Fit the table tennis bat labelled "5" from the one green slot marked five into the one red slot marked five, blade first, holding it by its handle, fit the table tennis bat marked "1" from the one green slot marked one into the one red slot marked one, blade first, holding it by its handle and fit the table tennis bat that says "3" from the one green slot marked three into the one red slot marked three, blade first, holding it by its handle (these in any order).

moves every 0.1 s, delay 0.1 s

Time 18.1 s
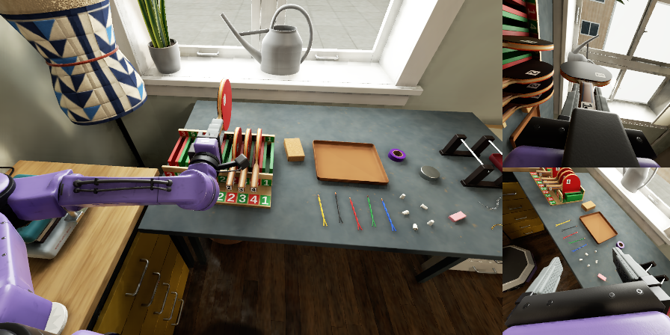C547 R638579306452560563549459577094e630584205 L474591376511500599500400500028e391575301

L434519506
L443534505
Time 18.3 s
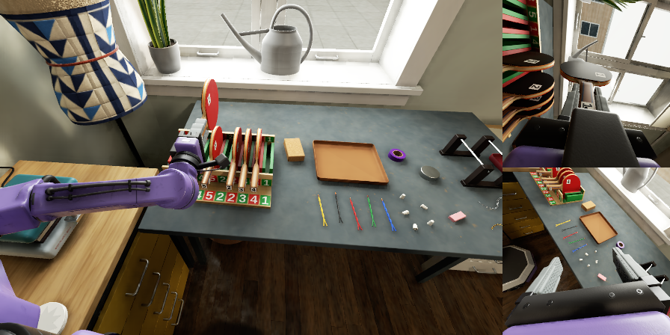C547 R638579306452560563549459577094e630584205 L463592377511500599500400500028e383575293

L453546505
L465555504
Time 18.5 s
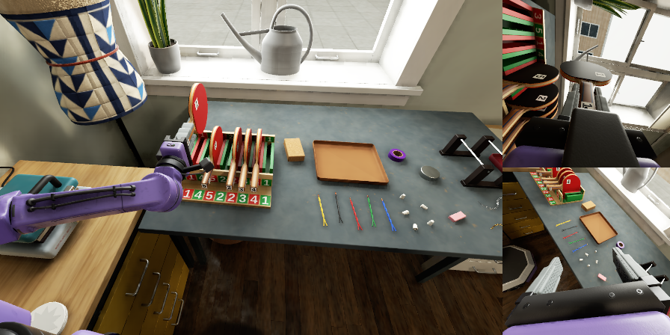C547 R638579306452560563549459577094e630584205 L454597378510500599500400500028e378576285

L476558502500499501500e499514496
L486554501
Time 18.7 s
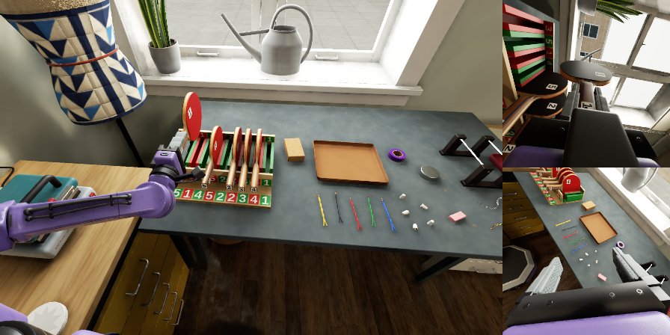C547 R638579306452560563549459577094e630584205 L449606378510500599500400500028e376577282

L493547500
L497532499
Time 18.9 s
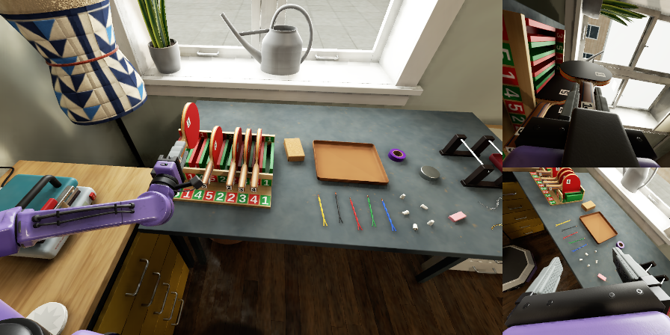C547 R638579306452560563549459577094e630584205 L447615378510500600500400500028e377579282

L499519499
hold
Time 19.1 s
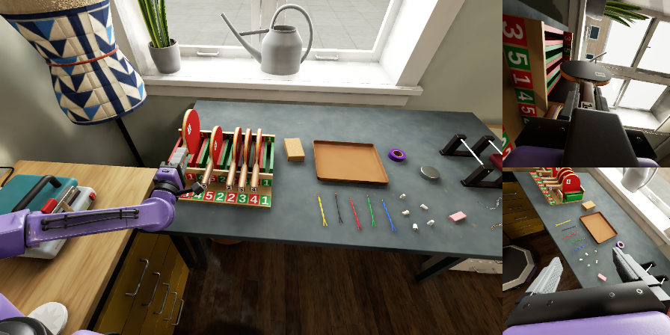C547 R638579306452560563549459577094e630584205 L446620378510500600500400500028e378581284

hold
L500500500
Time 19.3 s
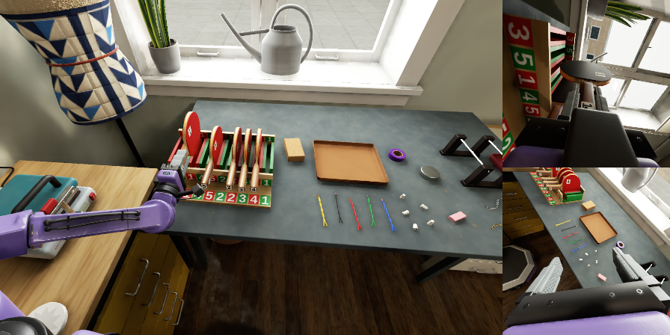C547 R638579306452560563549459577094e630584205 L446621378510500600500400500028e378582284

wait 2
L502502500
L503504499
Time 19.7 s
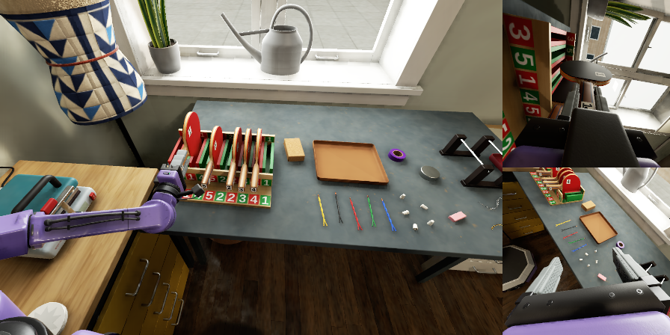C547 R638579306452560563549459577094e630584205 L446621378510500600500400500028e378582284

L503506499
L502507499
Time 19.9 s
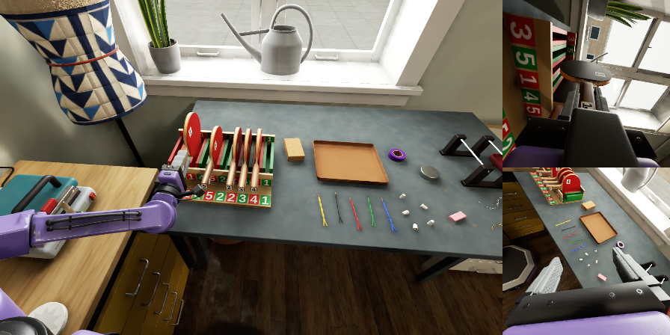C547 R638579306452560563549459577094e630584205 L447622378509500600500400500028e378582285

L501508500
L501508500
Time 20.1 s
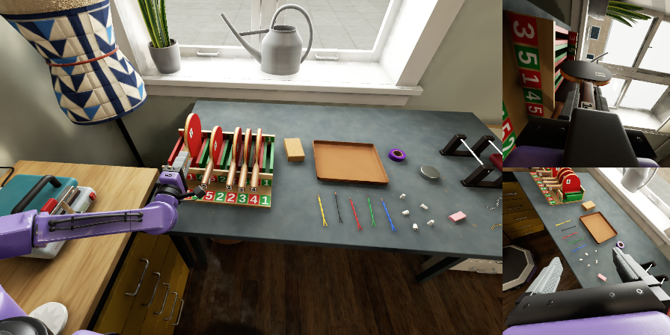C547 R638579306452560563549459577094e630584205 L447623378510500600500400500028e379582285

hold
hold
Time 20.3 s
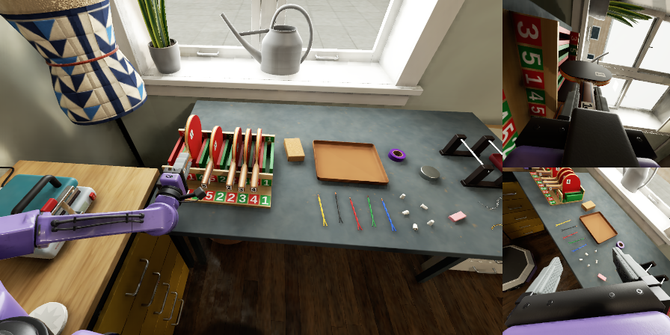C547 R638579306452560563549459577094e630584205 L447625378510500600501400500028e379583286

hold
hold
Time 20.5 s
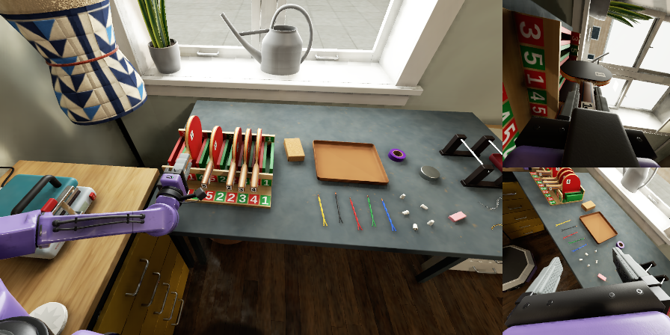C547 R638579306452560563549459577094e630584205 L447625378509500600500400500028e379583286

L500505499
L500511500
L500517500
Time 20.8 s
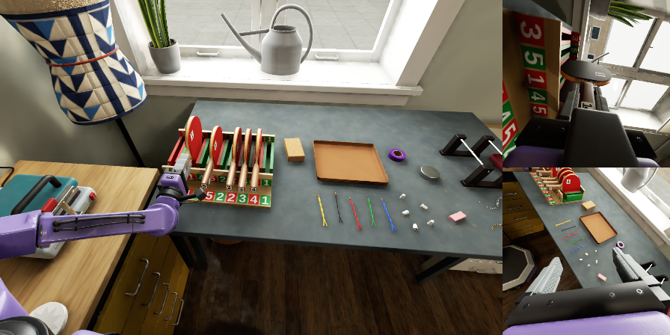C547 R638579306452560563549459577094e630584205 L447626378509500600500400500028e380583286

L500520500
L500521499
